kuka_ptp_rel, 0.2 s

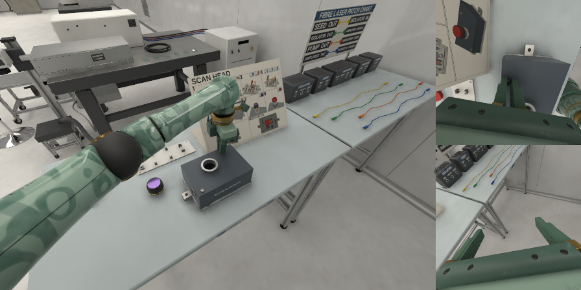R joints 77 106 -85 119 58 -46 -110, 431 -567 187, 72 -26 -65, -34 -94 0, 110. L joints 77 -1 -64 52 98 -120 -157, 580 23 99, 2 1 -100, -90 -44 -3, 9. Torso joints 351. Base. Camera 143 5 532, 72 5 -69, 7 -100 0

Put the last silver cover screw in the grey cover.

L: PTP_REL {A1 0.12, A2 0.17, A3 0.07, A4 0.34, A5 0.30, A6 -0.33, A7 0.29}
L: GRIP(0.2)
